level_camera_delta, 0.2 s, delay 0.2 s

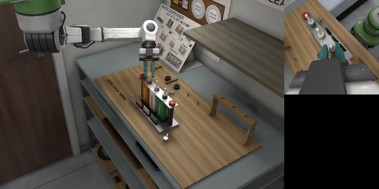R 38 762 1140, 1 69 -72, -100 0 -2, 23. Base. Camera 950, 0 61 79, 100 0 0

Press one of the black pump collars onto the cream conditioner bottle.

R500484499 B500500500
